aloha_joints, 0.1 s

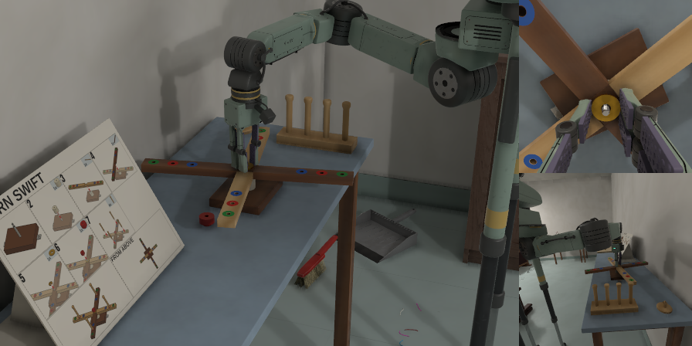R joints 30 97 -86 110 -82 91 -74, 650 198 91, 0 0 -100, 43 90 0, 30. Torso joints 617. Base. Camera -57 1765 898, 36 -82 -44, -92 -39 -1
[0.528, 1.700, -1.501, 1.916, -1.427, 1.595, -1.299, 0.25, 0.617, 0.000, 0.000, 0.000]

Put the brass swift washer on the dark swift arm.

[0.528, 1.696, -1.506, 1.918, -1.432, 1.592, -1.298, 0.01, 0.617, 0.000, 0.000, 0.000]
